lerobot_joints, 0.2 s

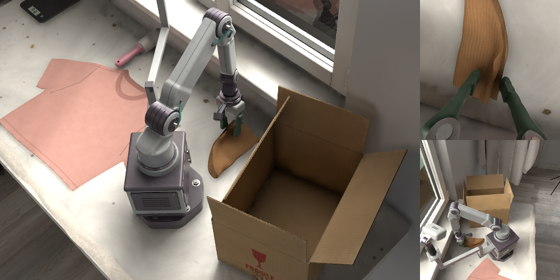R joints -53 55 124 -20 11 24, 196 236 47, -4 -17 -99, -76 65 -8, 40. Camera 304 -1025 1685, -9 59 -80, 100 3 -8
{"j1.pos": -53.0, "j2.pos": 54.6, "j3.pos": 123.8, "j4.pos": -20.5, "j5.pos": 11.2, "j6.pos": 24.4, "grip.pos": 40}

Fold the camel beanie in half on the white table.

{"j1.pos": -53.0, "j2.pos": 56.5, "j3.pos": 123.2, "j4.pos": -21.0, "j5.pos": 9.7, "j6.pos": 25.1, "grip.pos": 28}
